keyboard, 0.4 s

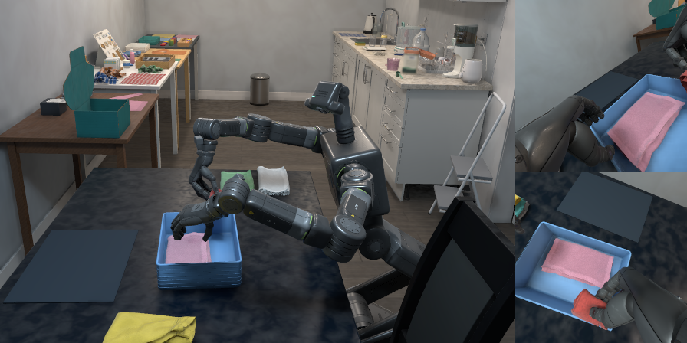R -132 698 1521, 55 78 -30, -82 57 -1, 9, tips 18 28 126, 21 52 126, 4 52 126, -12 47 122, -28 49 109. L -162 701 1273, -10 95 29, 96 17 -24, 52, tips 15 -14 124, 21 -80 125, 4 -80 125, -13 -80 121, -28 -82 109. Base. Camera 1632, 1 37 93, 100 -2 0

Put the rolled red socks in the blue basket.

R> d5 f22 s30 q4 x9
